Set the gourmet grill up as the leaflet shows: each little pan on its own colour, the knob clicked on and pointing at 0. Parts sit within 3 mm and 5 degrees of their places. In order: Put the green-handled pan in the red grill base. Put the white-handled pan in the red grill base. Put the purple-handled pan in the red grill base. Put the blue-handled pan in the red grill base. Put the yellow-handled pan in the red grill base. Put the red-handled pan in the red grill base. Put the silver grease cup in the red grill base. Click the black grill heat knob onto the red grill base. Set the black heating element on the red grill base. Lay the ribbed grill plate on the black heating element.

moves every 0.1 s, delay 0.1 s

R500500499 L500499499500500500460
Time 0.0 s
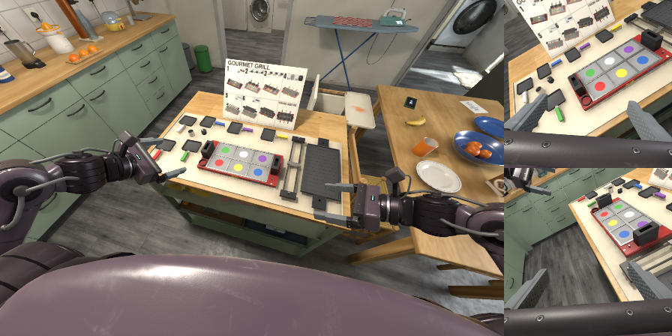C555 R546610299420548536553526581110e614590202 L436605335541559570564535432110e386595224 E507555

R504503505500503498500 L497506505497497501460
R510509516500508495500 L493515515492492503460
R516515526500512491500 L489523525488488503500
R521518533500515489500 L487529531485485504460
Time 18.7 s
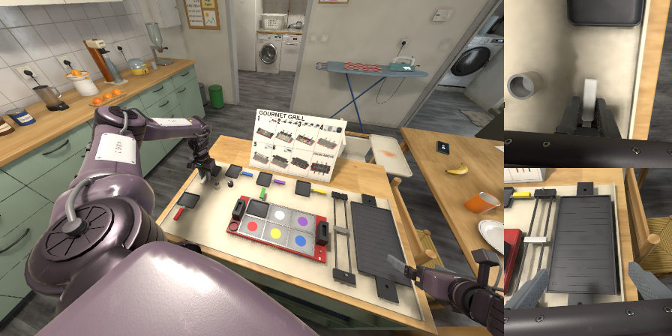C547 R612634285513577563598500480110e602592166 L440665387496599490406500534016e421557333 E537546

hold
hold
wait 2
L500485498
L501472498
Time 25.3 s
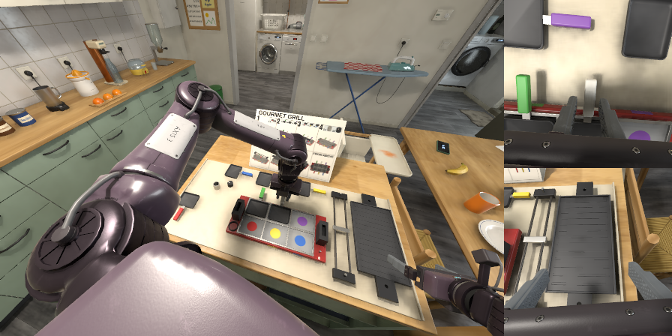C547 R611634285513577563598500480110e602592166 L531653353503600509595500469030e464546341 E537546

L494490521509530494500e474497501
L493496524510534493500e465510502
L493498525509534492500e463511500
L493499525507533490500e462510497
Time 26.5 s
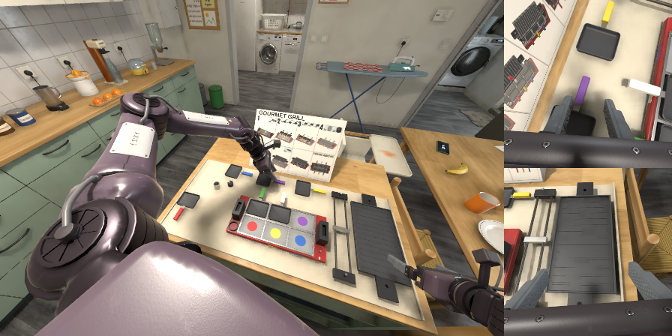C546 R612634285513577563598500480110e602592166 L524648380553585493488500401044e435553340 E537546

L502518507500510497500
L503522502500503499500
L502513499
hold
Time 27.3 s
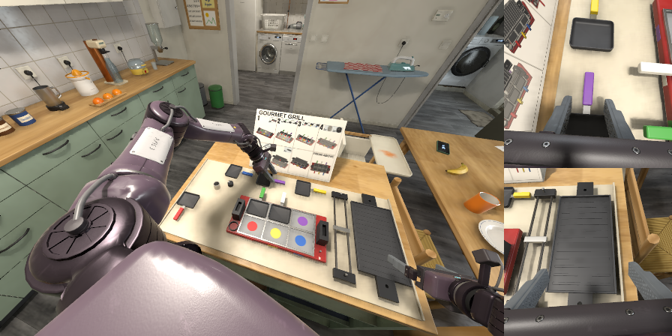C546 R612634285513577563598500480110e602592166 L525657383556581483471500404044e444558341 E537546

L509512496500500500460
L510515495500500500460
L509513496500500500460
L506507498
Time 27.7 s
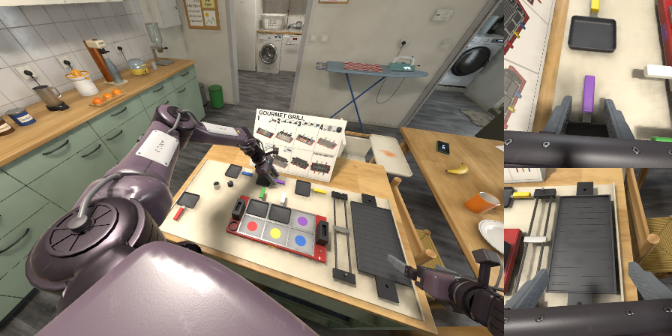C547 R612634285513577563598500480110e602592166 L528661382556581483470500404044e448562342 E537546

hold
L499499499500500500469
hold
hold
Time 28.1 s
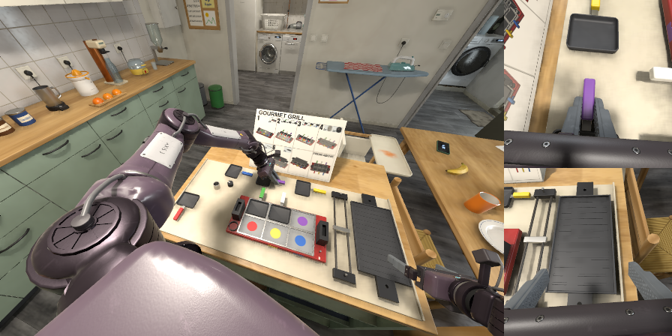C547 R611634285513577563598500480110e602592166 L530664382556581482470500404015e449563342 E537546

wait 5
L500498498
hold
hold
hold
L499484499
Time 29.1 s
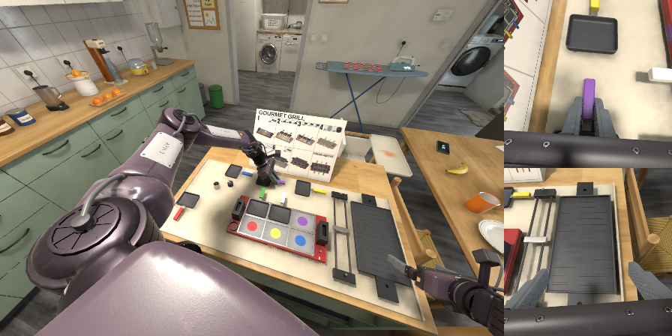C547 R611634285513577563598500480110e602592166 L530663381556581482470500404015e449563342 E537546

L499470498500499500500
L500466490500495500500
L502470480500490500500
L503480473500481499500
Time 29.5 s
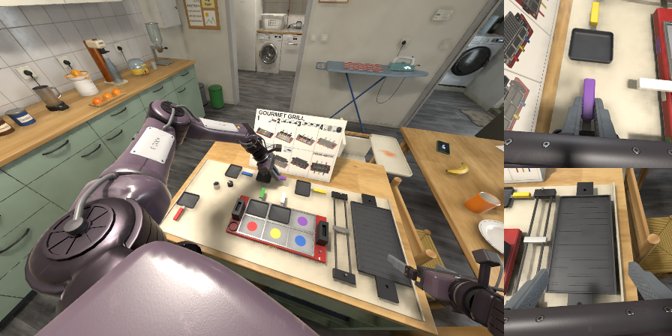C547 R611634285513577563598500480110e602592166 L530654380557581484474500403015e443557341 E537546

L504492468500472499500
L506498465500469499500
L509498466500469498500
L511499468500469498500
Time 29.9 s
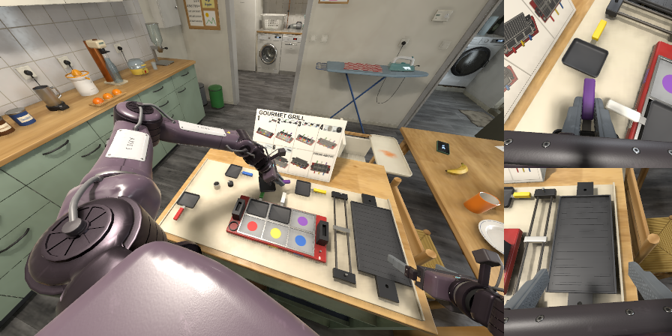C546 R612634285513577563598500480110e602592166 L533648367559580507512500401015e429557337 E537546

L513498471501469498500e516504505
L515499474501468499500
L518500478501468499500
L522500483501468500500
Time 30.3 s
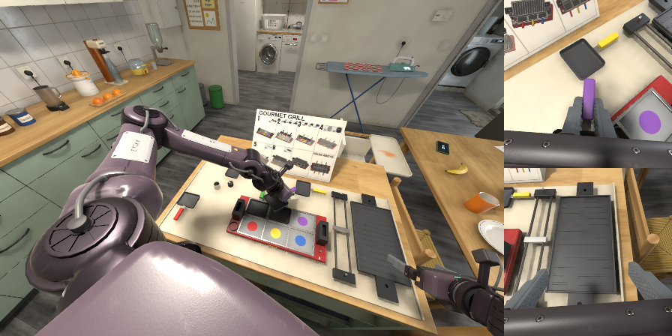C546 R612634285513577563598500480110e602592167 L539648354551579535557499418015e434560339 E537546

L524500488501468500500
L522500492502468500500
L517501494502470500500
L514506493501480500500
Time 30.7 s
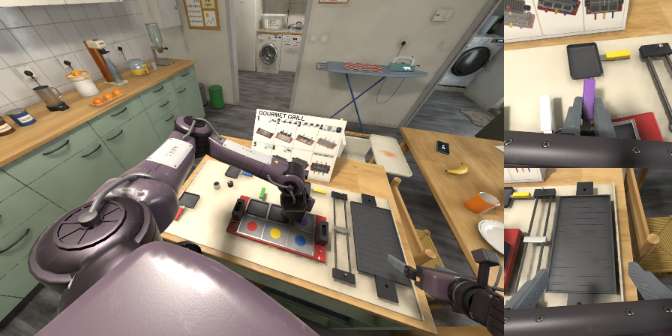C546 R611634285513577563598500480110e602592167 L548649348530577556588499453015e462569341 E537546

L511511493501491500500
L505507497
L500502499
hold
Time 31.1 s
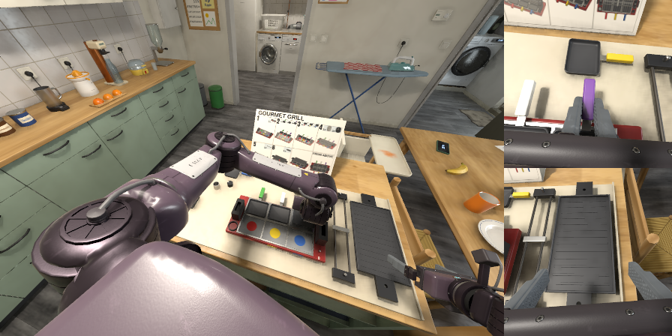C546 R611634285513577563598500480110e601592167 L554652346519576562596500471015e477576336 E537546

hold
L499499500
hold
L499499501
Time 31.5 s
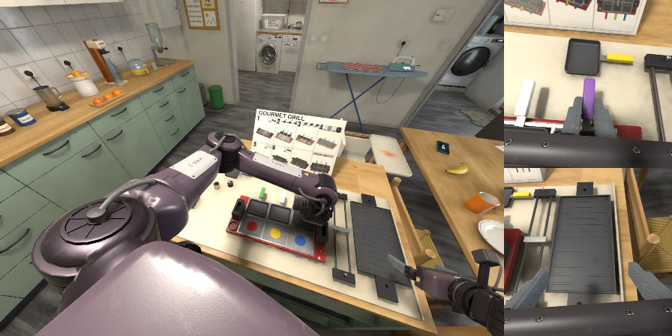C546 R611634285513577563598500480110e602592167 L554652346519576562596500470015e477576336 E537546

hold
hold
hold
L497503499499500500500
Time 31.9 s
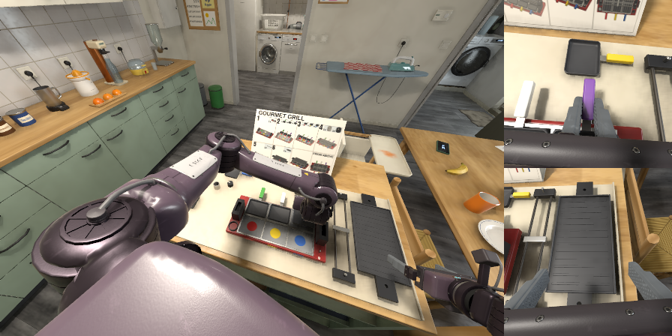C546 R611634285513577563598500480110e602592167 L554652346519576562596500471015e477576336 E537546

L496506498498500501500
L496507499
L498507499
L498505498499500500500
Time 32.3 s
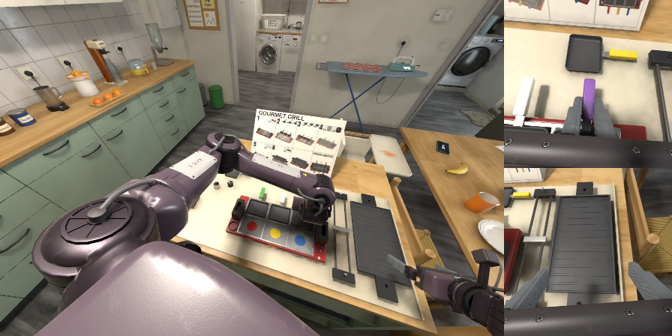C546 R611634285513577563598500480110e602592167 L553655346519578560596500471015e476577336 E537546

L498503498498500500500
L498504499496500501500
L499506500494500502500
L499504500495500501500
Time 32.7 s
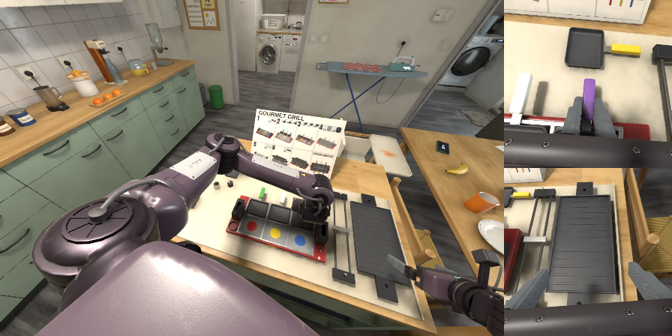C546 R611634285513577563598500480110e602592167 L553658346517580557596500471015e476577336 E537546

hold
hold
L498500500500500500515
L498499500
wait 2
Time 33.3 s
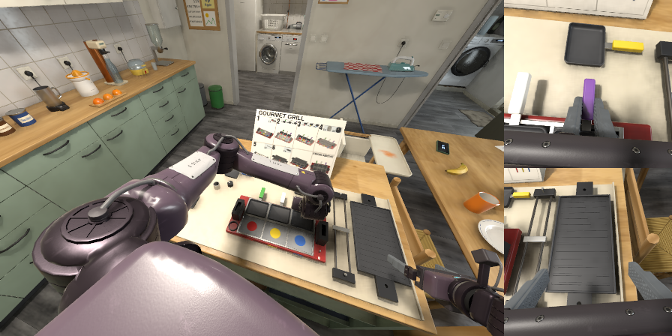C546 R611634285513577563598500480110e602592167 L553658346517583554596500471015e475577336 E537546

hold
hold
hold
hold
L498487500
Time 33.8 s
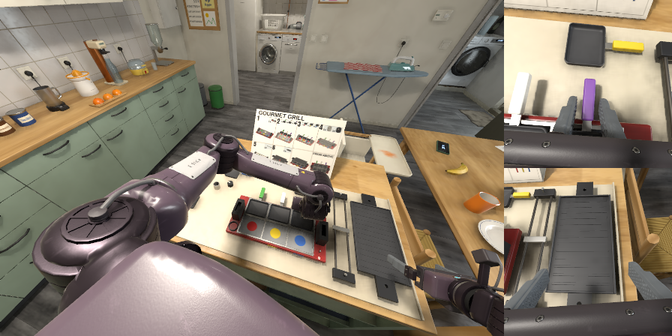C546 R611634285513577563598500480110e602592167 L553658346517582554596500471030e475577336 E537546

L496474501500499500514e503483504
L486473504499493500500e505474505
L475478507499486500500e505470505
L463488512498479500500e504465504
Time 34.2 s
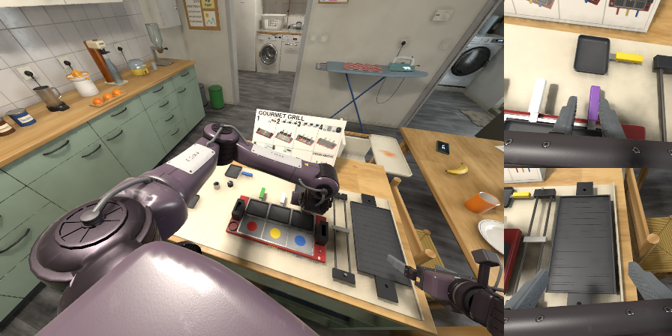C546 R611634285513577563598500480110e602592167 L549649347513583554597499478030e476570338 E537546

L454496516498473501500e503465504
L450499520497471501500e498470502
L451499521497470500500e495474502
L453500524498470499500e494475501
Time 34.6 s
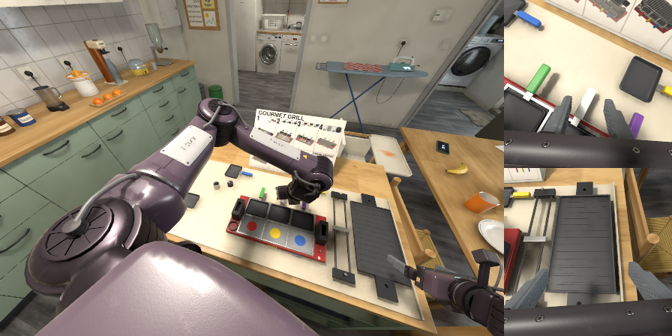C546 R611634285513577563598500480110e602592167 L530647355491585552598500517044e476556340 E537546

L455500526498471500500e494477500
L458499529497471499500e493481500
L462500532497471499500e491492501
L467500537498472499500
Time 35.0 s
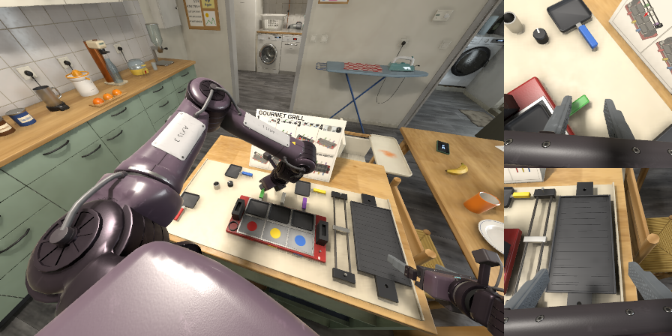C546 R611634285513577563598500480110e602592167 L511647367471587540581500559044e472545340 E537546

L470500540499472498500
L473500540499473498500
L475501538499474498500
L480508531499479499500
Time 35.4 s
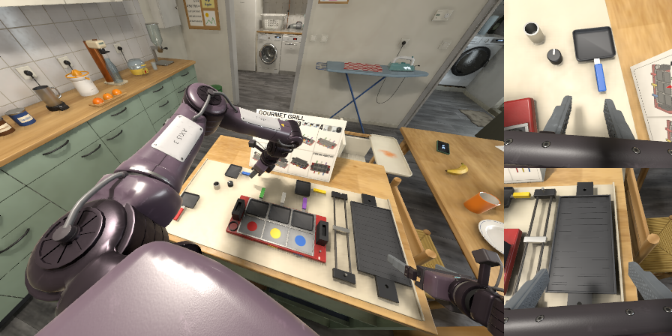C547 R611634285513577563598500480110e602592166 L499647384460589523549500587044e469548341 E537546

L484516522500486499500
L488520513
L492520506500499500500
L495513501
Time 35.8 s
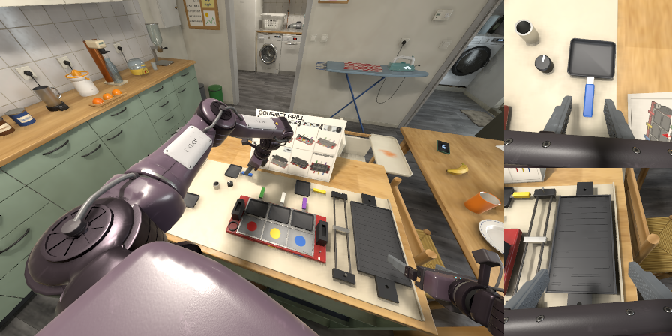C547 R611634285513577563598500480110e602592166 L492655393457589514532500595044e473557340 E537546

L498504499501500500500
hold
hold
hold
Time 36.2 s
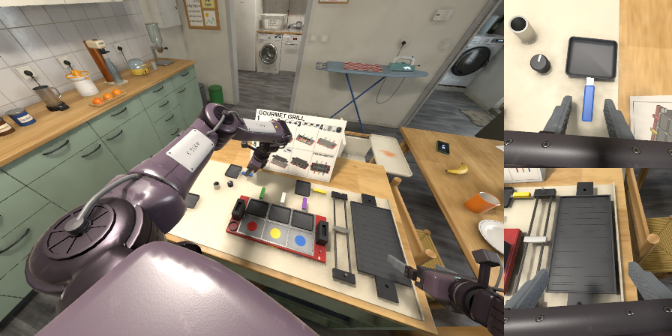C547 R611634285513577563598500480110e602592166 L492657394457589515532500595044e474559340 E537546

hold
L499499498
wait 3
L495507500
L492513502500500500460
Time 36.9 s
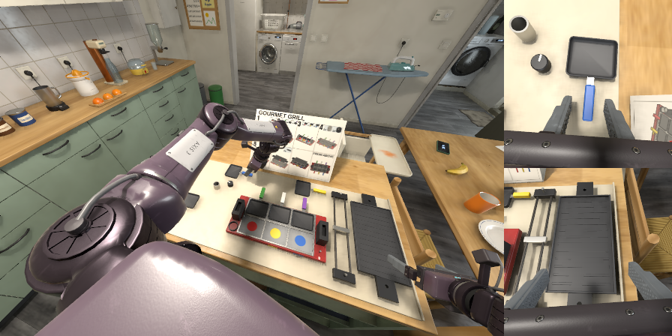C547 R611634285513577563598500480110e602592166 L492657393457589515532500595044e474559340 E537546

L491515502500501500460
L492512503500501500460
L494507501
L498501499500500499460
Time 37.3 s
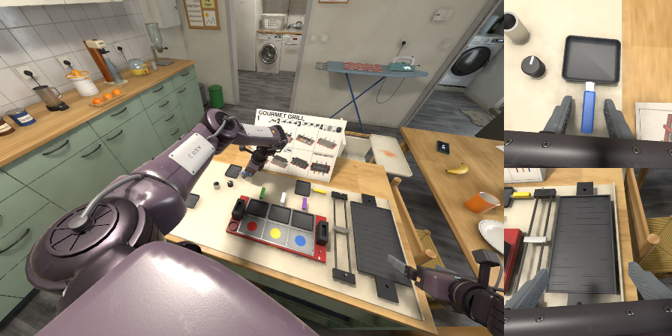C547 R611634285513577563598500480110e602592166 L489663395457589515533500594040e474563339 E537546

hold
L499499499
hold
hold
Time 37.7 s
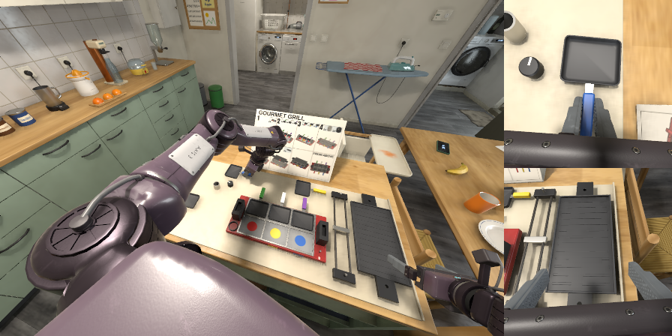C547 R611634285513577563598500480110e602592166 L489664395457589515533500594015e474563340 E537546

hold
hold
L499486499
L499472498
L500462494e493475504
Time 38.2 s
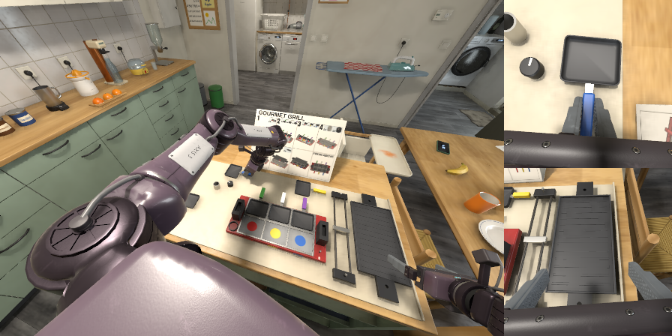C547 R611634285513577563598500480110e602592166 L489662395457589515533500594015e473562340 E537546

L503461488500501500500
L509470478500508500500
L513484468499516500500
L518493461499520500500
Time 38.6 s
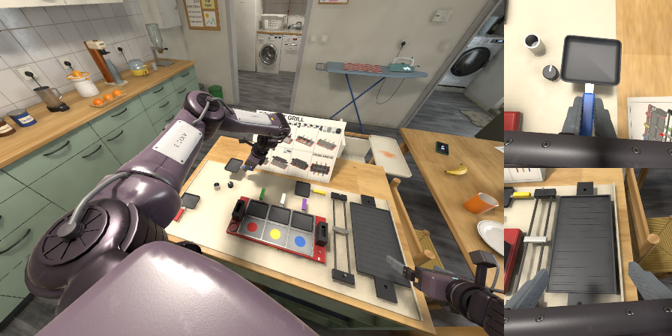C547 R611636285513577563598500480110e601592166 L491648390459589517538500592015e466551342 E537546

L520498457499520500500e496490499
L521499455499520500500e502490498
L522499454499520499500e509487497
L522500454499520499500e512488497
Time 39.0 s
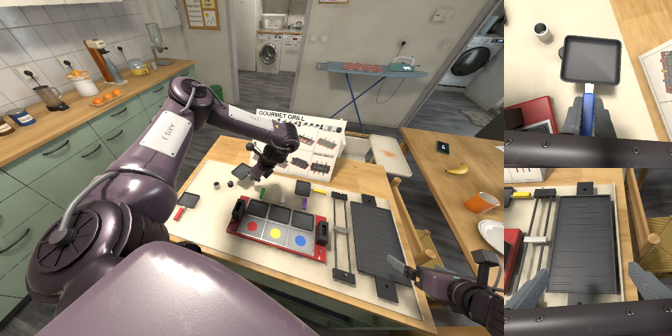C547 R611634285513577563598500480110e602592166 L500645372466590528565500576015e462544341 E537546

L521500453499519499500e515493497
L521500454499519500500e517496497
L521500454499520500500e524492494
L521500454499520500500e529488491
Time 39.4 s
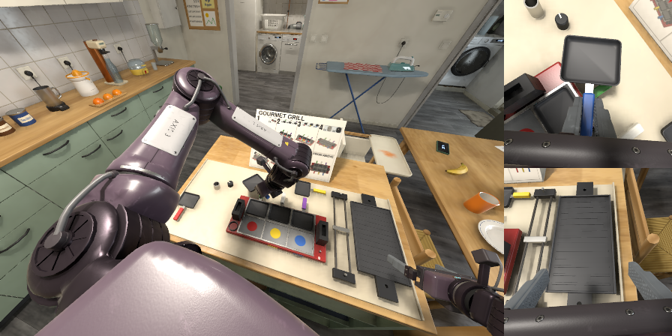C546 R611634285513577563598500480110e602592167 L510645351477590536585500553015e468541340 E537546

L521499454499520499500e527492491
L521500453499520499500e527498491
L522500453498520500500e533494486
L522500453498520500500e536489481
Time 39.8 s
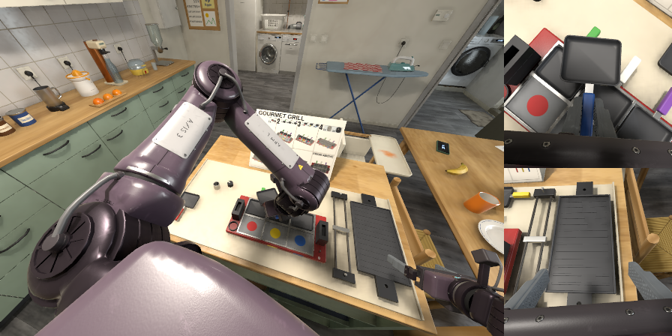C546 R611634285513577563598500480110e602592167 L520645331490591540597500524015e480537336 E537546

L521500453499520500500e535495480
L521499453499520500500e532501481
L520500455499520500500e529503481
L517504461499518500500
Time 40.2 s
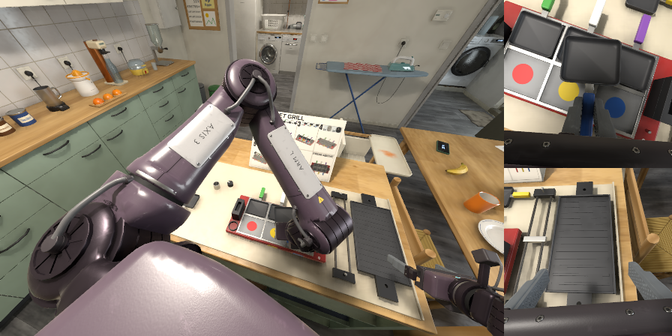C546 R611634285513577563598500480110e601592167 L530646310502592540600501493015e496535328 E537546

L514509467499515500500
L509515478499509499500
L504518489500503499500
L500512496
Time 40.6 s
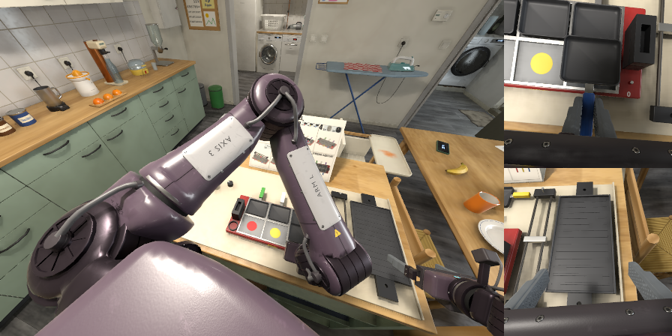C546 R611634285513577563598500480110e602592167 L537649296511592537596501471015e506539321 E537546

L499504499
hold
hold
hold
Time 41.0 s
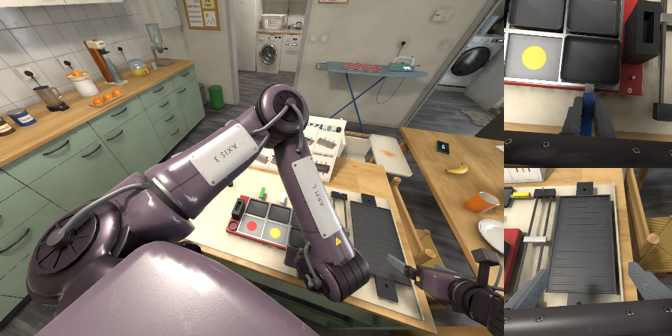C546 R611634285513577563598500480110e602592167 L538653294511592537596500471015e508541320 E537546

hold
hold
L498499501
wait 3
L499501500499500500500
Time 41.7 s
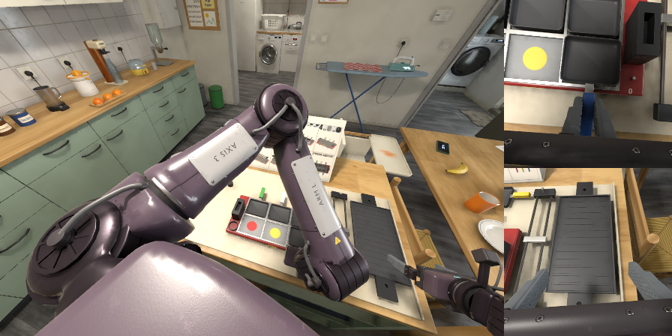C546 R611634285513577563598500480110e602592167 L538653295511592537596500471015e508541320 E537546

L499503501498500500500
L499505501
L499506500
L499504500
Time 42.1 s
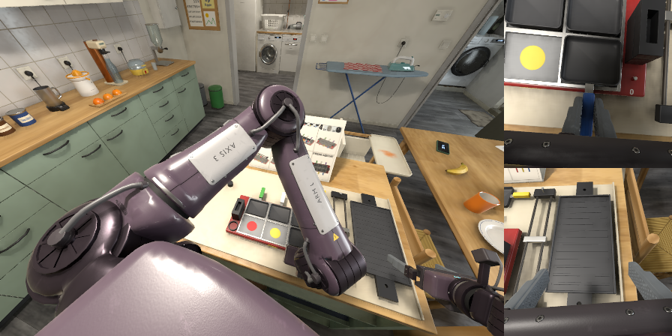C546 R611634285513577563598500480110e602592167 L538655295511593535596500471015e507542321 E537546

L499503501502500500500
L499505500505500499500
L498506499506500498500
L498504499503501499500
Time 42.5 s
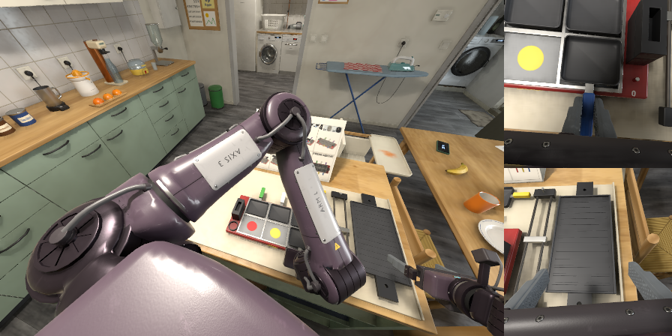C546 R611634285513577563598500480110e602592167 L538657295512591541596500471015e510544319 E537546

hold
L498501499499500500500
hold
hold
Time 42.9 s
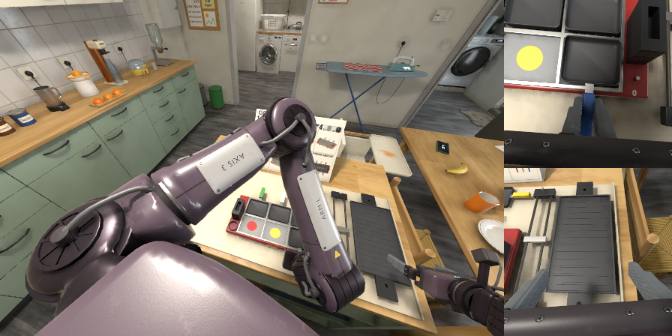C546 R611634285513577563598500480110e602592167 L538658295513589543595500470015e512545317 E537546

L499500499499500500515
L499499500500500500500
hold
hold
hold
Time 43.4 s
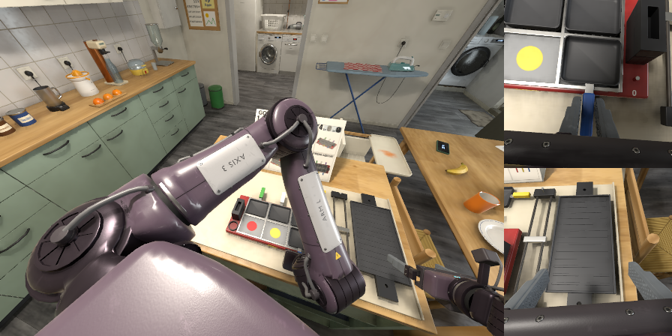C546 R611634285513577563598500480110e602592167 L538658295513589543595500470026e512545316 E537546

hold
hold
hold
L497488501
L495477504500501500514
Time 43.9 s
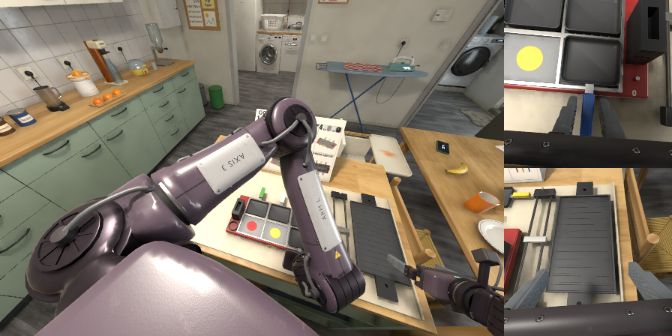C546 R611634285513577563598500480110e602592167 L538657296513589543595500470030e512545317 E537546

L487475515502505499500
L479479527503508498500e474473517
L475485535504510498500e467476521
L473489537504511498500e458485526
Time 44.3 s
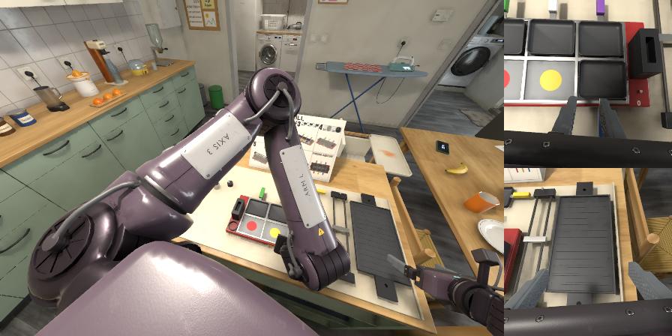C546 R611634285513577563598500480110e601592167 L532647304519588544592500462038e504536322 E537546

L472492538504511498500e443494533
L472492537504510498500e433495531
L475493532504509498500e437490520
L480493526503508498500e440489511
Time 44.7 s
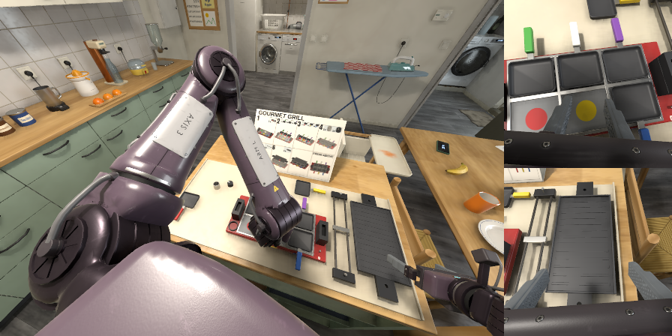C546 R611634285513577563598500480110e602592167 L520644320528584546585500448044e480531334 E537546

L482493523503507498500e429501510
L484494520502506498500e414520508
L485496519502506498500e410532499
L485497518502506499500e415536487
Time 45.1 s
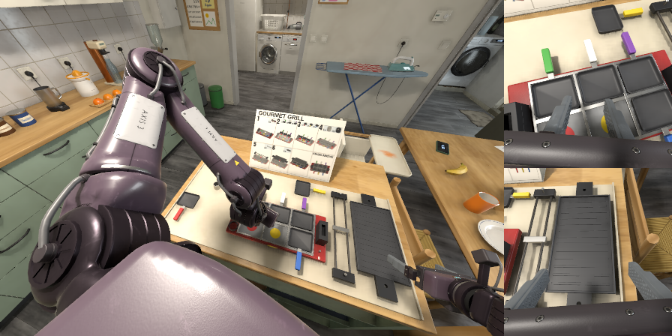C546 R612634285513577563598500480110e602592167 L513641331535582546580500439044e448532339 E537546

L486495518502506499500e424536478
L485494520502506498500e427535465
L484494522502507497500e433535456
L483494523503508497500
